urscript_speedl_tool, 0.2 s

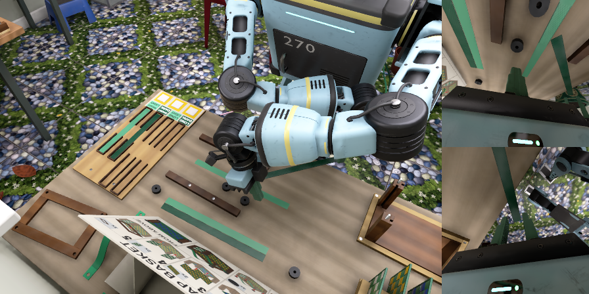R 345 731 567, 0 100 0, -27 0 96, 29. L 95 702 411, 33 92 -20, 51 0 86, 0. Base. Camera 758, 0 78 63, 100 0 0

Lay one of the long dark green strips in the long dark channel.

speedl(in_tool([-0.002, 0.006, 0.055, 0.00, 0.00, 0.00]), a=5) # right
rq_move(187) # right
speedl(in_tool([0.002, 0.000, 0.003, 0.00, 0.00, 0.00]), a=5) # left
rq_move(254) # left
set_base([0.000, 0.000, 0.00])
